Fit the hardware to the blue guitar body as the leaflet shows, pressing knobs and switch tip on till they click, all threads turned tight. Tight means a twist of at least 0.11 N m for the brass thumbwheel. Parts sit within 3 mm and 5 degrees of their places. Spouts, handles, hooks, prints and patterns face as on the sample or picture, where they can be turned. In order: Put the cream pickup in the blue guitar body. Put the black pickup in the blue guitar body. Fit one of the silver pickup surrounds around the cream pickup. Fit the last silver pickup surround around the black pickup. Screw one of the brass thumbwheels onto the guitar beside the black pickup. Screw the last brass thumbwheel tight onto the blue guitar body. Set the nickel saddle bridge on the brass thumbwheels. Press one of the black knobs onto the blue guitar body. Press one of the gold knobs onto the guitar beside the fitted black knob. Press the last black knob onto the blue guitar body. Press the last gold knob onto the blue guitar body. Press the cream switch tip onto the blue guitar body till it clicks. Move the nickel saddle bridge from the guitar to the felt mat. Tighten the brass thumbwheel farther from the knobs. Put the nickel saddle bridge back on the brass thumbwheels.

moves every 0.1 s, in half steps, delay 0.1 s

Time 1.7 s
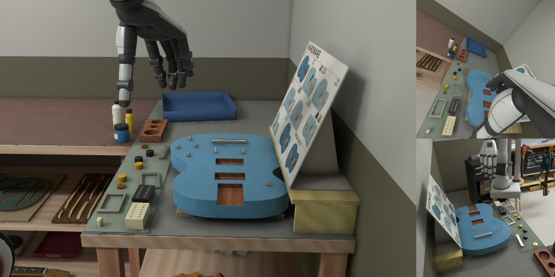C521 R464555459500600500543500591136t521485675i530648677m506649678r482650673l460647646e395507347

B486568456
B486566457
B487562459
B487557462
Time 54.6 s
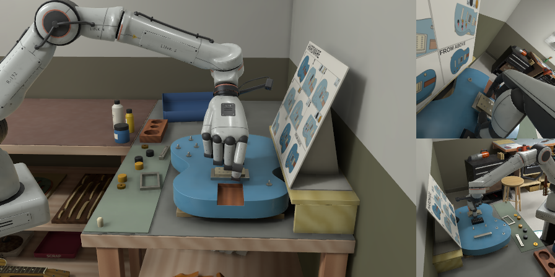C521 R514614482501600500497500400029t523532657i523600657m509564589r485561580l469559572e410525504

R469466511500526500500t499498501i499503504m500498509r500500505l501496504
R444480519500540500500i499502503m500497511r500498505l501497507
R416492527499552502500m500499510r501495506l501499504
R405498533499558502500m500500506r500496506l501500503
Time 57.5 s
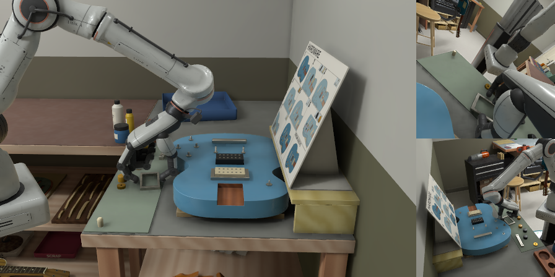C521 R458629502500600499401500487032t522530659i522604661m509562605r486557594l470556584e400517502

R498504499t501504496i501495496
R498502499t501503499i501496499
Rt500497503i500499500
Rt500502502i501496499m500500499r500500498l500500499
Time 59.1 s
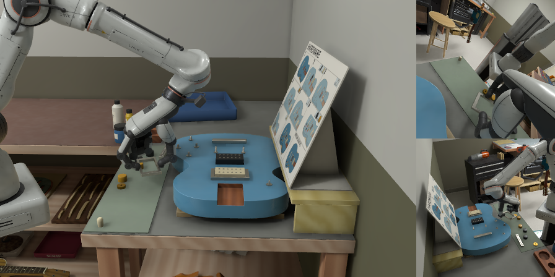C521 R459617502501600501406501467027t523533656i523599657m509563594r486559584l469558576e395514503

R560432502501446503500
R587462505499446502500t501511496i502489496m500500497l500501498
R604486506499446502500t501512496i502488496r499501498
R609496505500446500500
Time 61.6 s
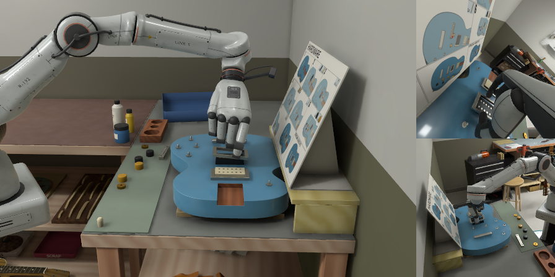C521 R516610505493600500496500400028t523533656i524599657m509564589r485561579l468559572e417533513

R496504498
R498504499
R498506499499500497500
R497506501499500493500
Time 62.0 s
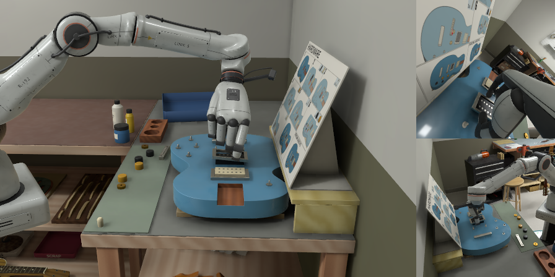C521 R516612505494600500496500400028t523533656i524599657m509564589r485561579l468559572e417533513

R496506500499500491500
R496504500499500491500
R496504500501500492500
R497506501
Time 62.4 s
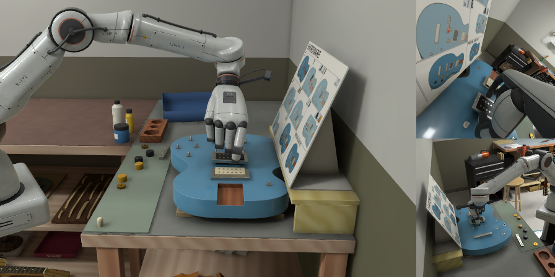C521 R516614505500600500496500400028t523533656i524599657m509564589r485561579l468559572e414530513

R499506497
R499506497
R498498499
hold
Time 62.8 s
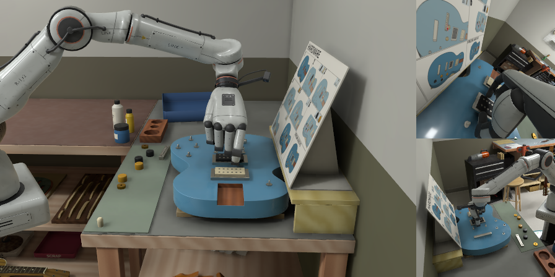C521 R516615505501600500496500400028t523532656i524598657m509564589r485561579l468559572e413530513

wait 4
Rt501511496i502490496
R498500499t500505499i500495499
Rt500500501i499500500
Rt499499501i500501500
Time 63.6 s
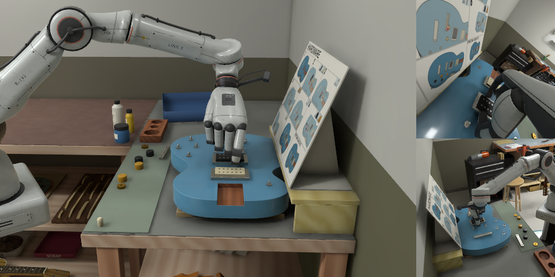C521 R516615505501600500496500400028t523532656i523599657m509564589r485561579l468559572e414530513

Rt497498504i500502500
R498498499t500498504i500503500
R498486499t502498505
R496474498t501502497i500496500m500498516r500496514l502496512
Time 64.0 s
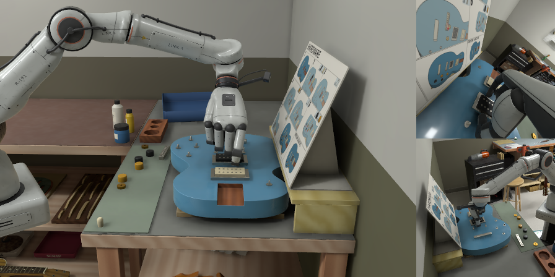C521 R516615505501600500496500400031t522530660i523601657m509564589r485561579l468559572e414530513

R484466497498506499500t502509494i501490500
R465468496498512499500t501512494i501489500
R433480495500518500500t501509497i501494499m500500503r500500503
R405492492500522500500i500497499
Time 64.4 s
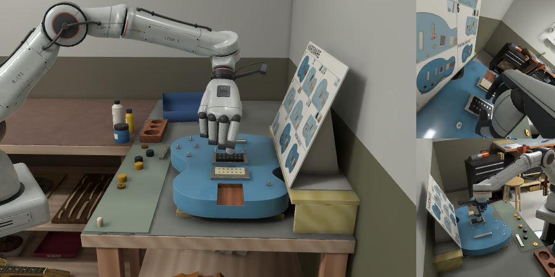C521 R511609504502600500490500400016t524539655i524591657m509562605r486557593l470555584e411527513

R394498489499526502500t500501500i500498500
R392498488501526503500
R391500490501526503500t500502500
R389500489498526504500t501503498i501496498m500500499r500500499l500501499
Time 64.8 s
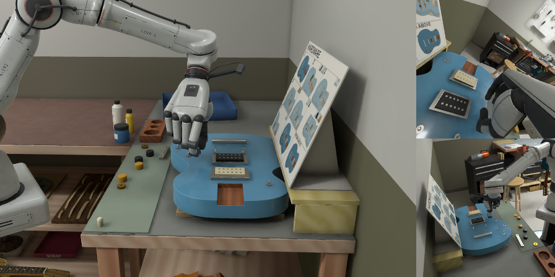C521 R489608502502600500472501404012t524542655i525589657m509562605r486557593l470555584e398517510

R389500489498526504500t500501500i500499500m500500501r500500501l500500501
R389498489500526504500t500501500m500500501r500500501
R389498489500526504500t500500501i500502501l501500501
R390500487500526504500i500501500
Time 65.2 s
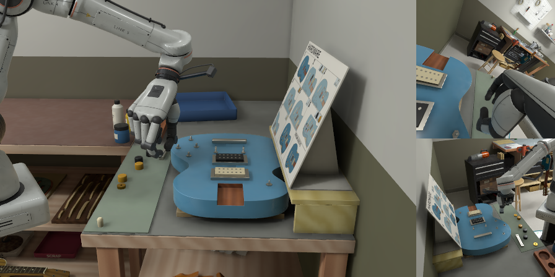C521 R465608500502600500455501411010t524544654i525589657m509562606r486557594l469555585e383509506

R392502488500526504500
R398506489498526504500
R425526492498522504500
R458546497500518504500
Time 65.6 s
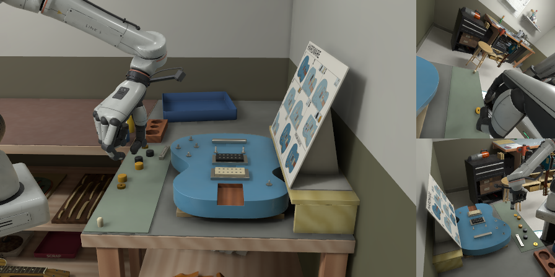C521 R443610497502600499439501421010t524544655i525589657m509562606r486557594l470555585e369504502

R483548499500514504500
R494534498501510503500
R498520499
R498512499
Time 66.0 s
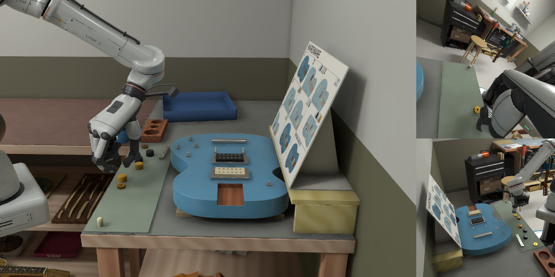C521 R440619497501600500432500427010t524544655i525589657m509562606r486557594l470555585e371505502

R500506500500500500500
R500504500
hold
hold
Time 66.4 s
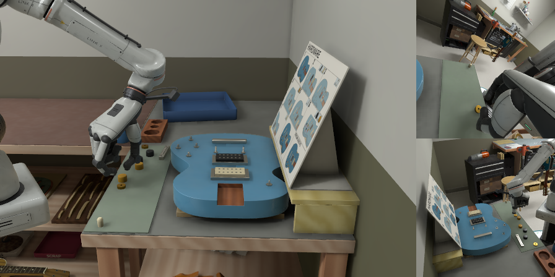C521 R440620497501600500432500427010t524544655i525589657m509562606r486557594l470555585e372505503

hold
R498512499
R498526499
R501536498
R501538498
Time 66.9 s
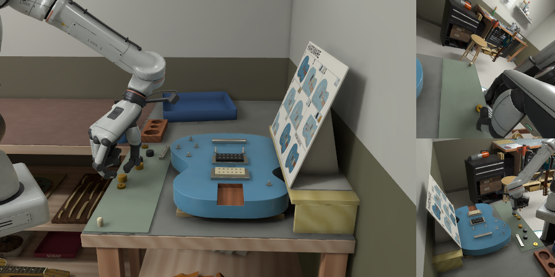C521 R440623497500600500432500427010t524544655i525589657m509562606r486557594l470555585e374506503

R498530499
R498522499t500503500i500497500
R498510499t500505500i500495500
R498504499i501495500
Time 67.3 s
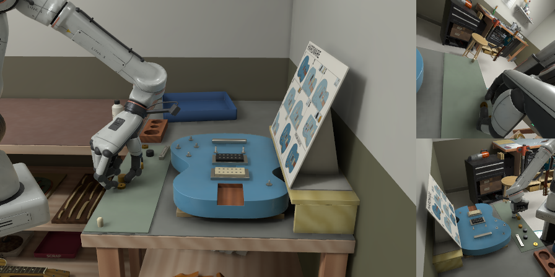C521 R440630497500600500432500427009t525545655i525589657m509562606r486557594l470555585e377507504

Rt500503500i501495500
R500500500t500498500i500499500
Rt500500498i500497498m500500499r500500498l500500499
Rt500503498i500496497m500500495r500500496l500500496
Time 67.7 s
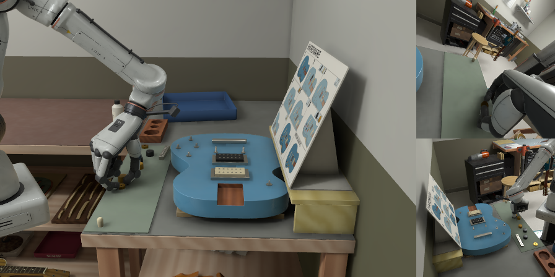C521 R440631497501600500432500427004t525548655i526585658m509562606r486557594l470555585e378507504

Rt500506498i501493497r500500496l501500496
Rm500500495r500500496l501501496
Rm500500495r500500496l501501496
Rr500501496
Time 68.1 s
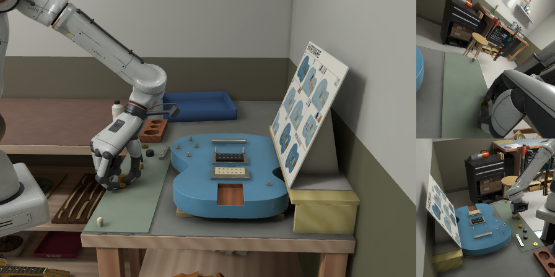C521 R440631497501600500432500427004t525547655i525584657m509562600r486557590l470556581e378507504

Rm500500496r500501496l500501497
Rm500500496r500501496l500501497
hold
R501500498m500500496r500501496l500501497
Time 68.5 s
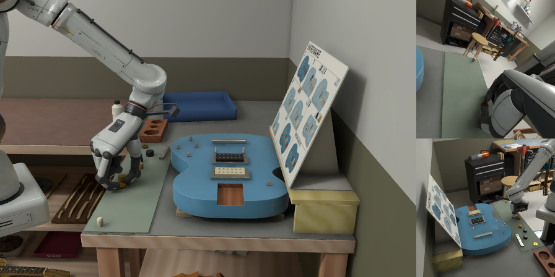C521 R440631497501600500432500427004t525547655i525584657m509562595r486558585l470557576e378507504

hold
Rm500501497r500501497l500501498
Rm500502498r499502498l500501499
hold
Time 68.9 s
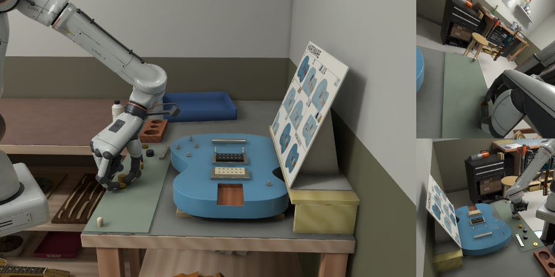C521 R440631497501600500432500427005t524547655i525584657m509563590r486559580l469559573e378507504

R500494500
R498484499500498500500
R498464499500488500500
R498438499500474500500
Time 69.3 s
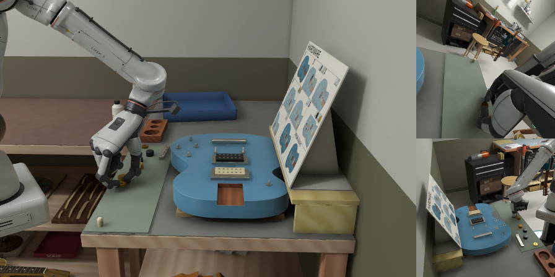C521 R440629497500600500433500426005t524547655i525584657m509564589r485560580l469559573e377507504

R504418502500464500500
R512408503500456500500
R533416510500452500500
R562438518498454499500
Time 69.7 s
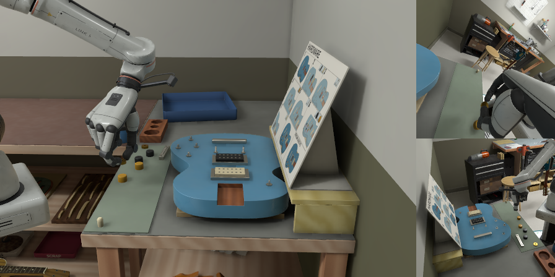C521 R442611497501600501457501410005t524547655i525584657m509564589r485560580l469559573e364504501

R586466524497454501500
R599486527498452499500
R600498526501452498500
R600500526501452498500
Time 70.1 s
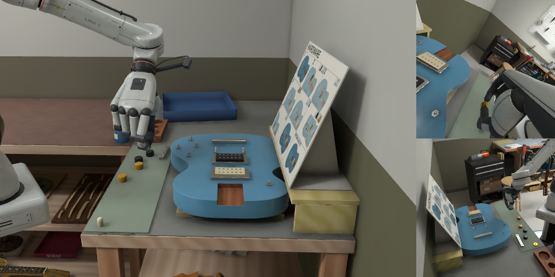C521 R460604503500600500491500400005t524547655i525584657m509564589r485560580l469559573e367504503

R600500526501452498500
R601500528502452496500
R601500528502452496500
R600500526502452496500
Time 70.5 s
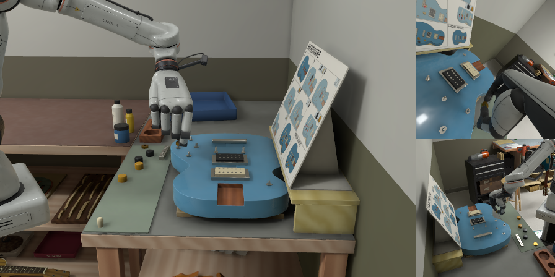C521 R482604509499600500526500403005t524547655i525584657m509564589r485560580l469559573e376507506

R600500526502452494500
R600498526502452494500
R599498527502452494500
R599498527502452494500
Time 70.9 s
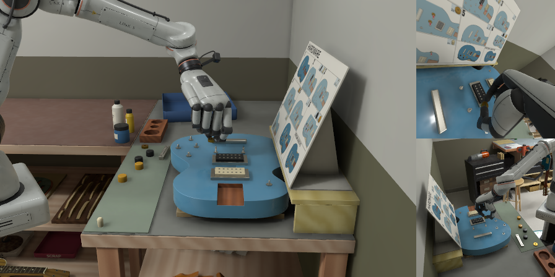C521 R504604515498600500559501419005t524547655i525584657m509564589r485560580l469559573e386510508

R588500523502456494500
R575500519502464494500
R550506511502474494500
R524516506502482496500
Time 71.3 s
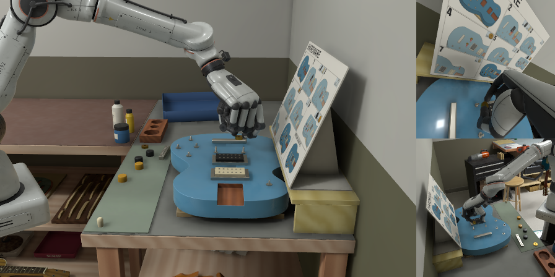C521 R522604520499600499580501440005t524547655i525584657m509564589r485560580l469559573e395515509

R506520501502490496500t500507497i501494498r500501499
R500516500502496496500
R498508499
R498502499
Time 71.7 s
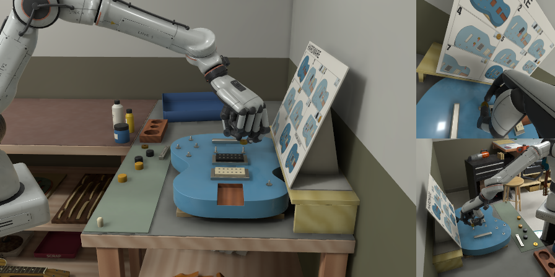C521 R523608520500600500584500445005t524547655i525584658m509564589r486561579l469559573e397516509

hold
R498500499
hold
hold
hold
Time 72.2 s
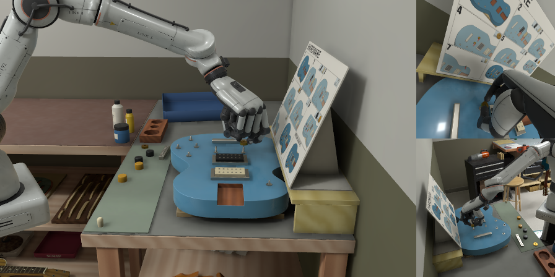C521 R524609520501600500584500445005t524547655i525584658m509564589r486561579l469559572e397516509

hold
hold
R496496498
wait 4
R498502499
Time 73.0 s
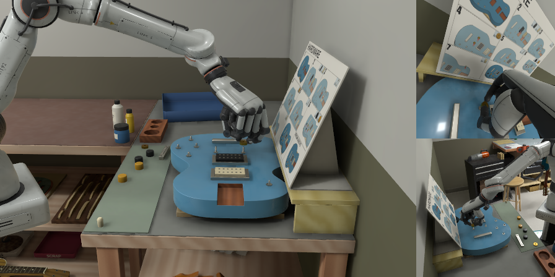C521 R523608520501600500584500445005t524547655i525584658m509564589r486561579l469559572e396516509

R499504497
R499506497
R499504497
R499504497
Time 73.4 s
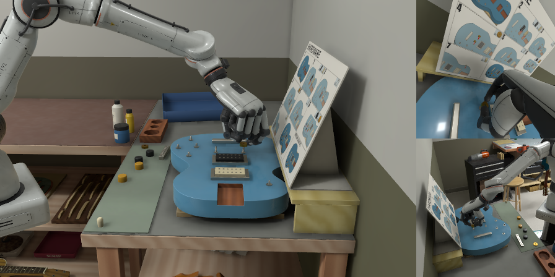C521 R523610520500600500584500445005t524547655i525584658m509564589r486561579l469559572e397516509

R499504497
R499504497
R498506499
R498506499
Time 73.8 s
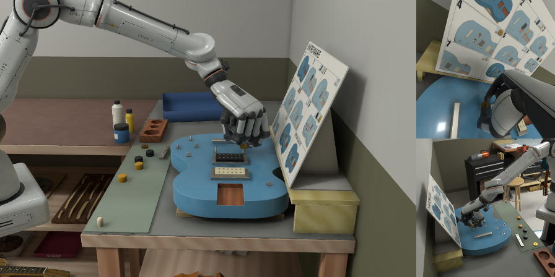C521 R524611519501600500584500445005t524547655i525584658m509564589r486561579l469559572e397516509

R498506499
R498506499
R498508499
R498508499
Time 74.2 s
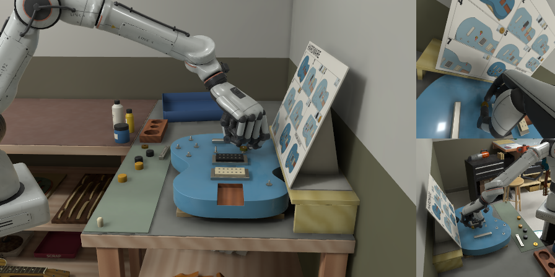C521 R524613519501600500584500445005t524547655i525584658m509564589r486561579l469559572e398516509

R498506499
R498502499
R498498499
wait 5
Rt501504498i501497498
Rt500501500i500499500
Rt500499500i500501500
Rt500498500i500502500
Rt500497500i500503500
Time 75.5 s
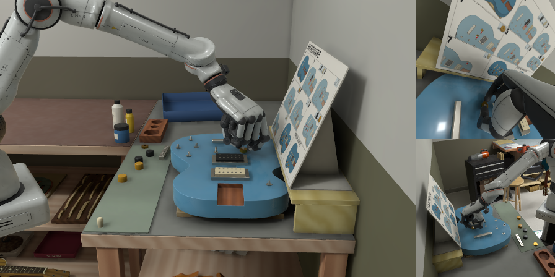C521 R523614519501600500584500445006t524547655i525584658m509564589r486561579l469559572e398517509

Rt500499500i499503500m500499506r500500504l501498503
Rt500501500m500499508r500498505l500498504
Ri500500499m500500508r500497510l501497508
R497498501m499500508l500499505
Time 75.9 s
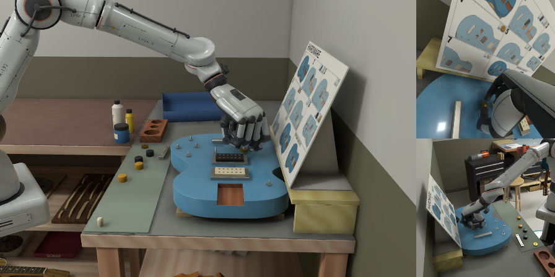C521 R523614519501600500584500445008t524545655i525587658m509563595r486560583l469558575e398517509

R497500507m499499507r500500505l501500503
R494500508r500500503l501500502
R486500503m500500503r500500503l501500502
R475498492m500500502l500500502
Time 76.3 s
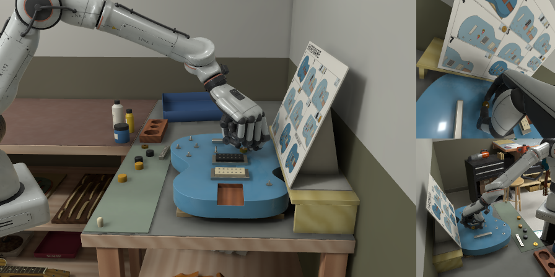C521 R523614521501600500584500445007t524546655i525587657m509562603r486558591l469556581e398517509

R469498480r500499502l500500502
R481500472i500496499
R512502468i500495498r500500501
R533498479i500497499l501499501
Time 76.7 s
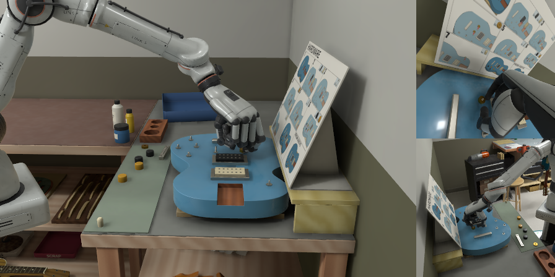C521 R519614517501600500584499445008t524546655i525588657m509561605r486557594l469556584e394514508

R527500507i500499500
R520498528
R524498536t505504499
R515500535t507507498
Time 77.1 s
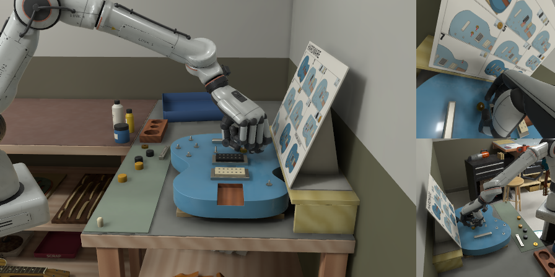C521 R524614517500600500584500446012t519541656i525587657m509561605r486557594l470555584e399517508

R490502528t508510497
R470498513t505509497
R468496493t500501500
R474496476t498498501
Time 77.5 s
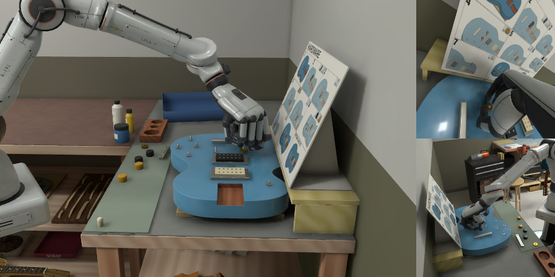C521 R524614523501600500584499445004t527549654i525587657m509561605r486557594l470555584e398517510

R469500467
R479502469i501495497
R512502468t499499500i501494498
R535500480i500497499
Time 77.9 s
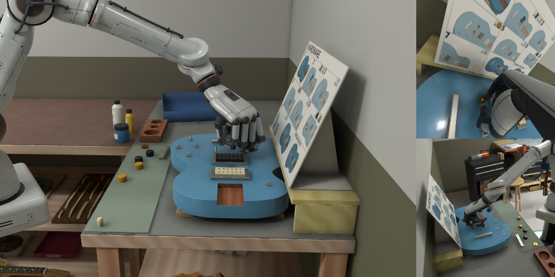C521 R519614517501600500584499445006t525547655i525588657m509561605r486557594l470555584e394514508

R530498506i499500500
R520498528
R524498536t505503499i500501500
R515500535t509507498
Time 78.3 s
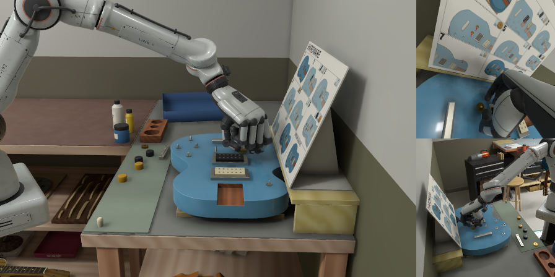C521 R524614516500600500584500445011t517541656i525586656m509561605r486557594l470555584e399517508

R489502530t509510497
R470500515t506510497
R466496494t500501500
R472496475t498498501
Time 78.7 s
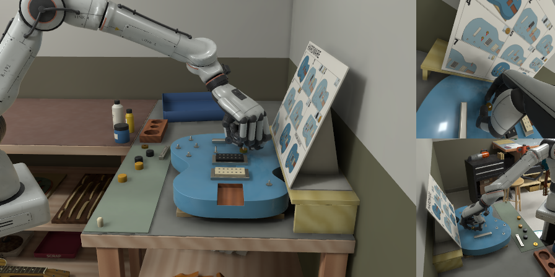C521 R524614523501600500584499445004t527549654i525587656m509562605r486557594l470555584e398517510

R469500467t497497501i500495498
R481502468i500494498
R512502468i501493498
R535498480i500497499
